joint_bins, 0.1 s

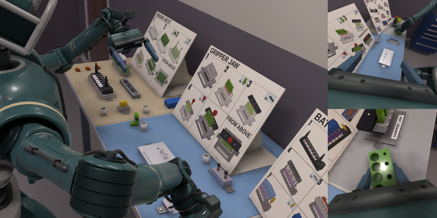R joints -38 111 14 125 -129 76 121, 399 -462 23, 31 -55 -78, -87 -49 0, 56. L joints 61 53 -29 113 -70 76 -26, 435 136 262, 21 -83 -52, -98 -19 -9, 110. Torso joints 364. Base. Camera 39 -939 692, 36 81 -46, 92 -40 3

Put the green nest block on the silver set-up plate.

141 126 127 131 137 133 117 106 128 128 128 128 128 128 128 255 128 128 128 128
